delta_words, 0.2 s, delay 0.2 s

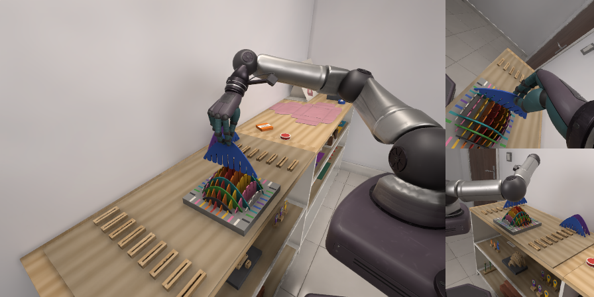R 0 286 580, -6 100 -7, -56 -9 -82, 0, tips 15 39 124, 24 52 126, 6 51 125, -10 43 56, -22 42 51. Base. Camera 524, -2 48 88, 100 5 0

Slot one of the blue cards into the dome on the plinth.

R left 2 down 7 near 2t501516494i498492497m500492496r500500500l500500500 B500500500
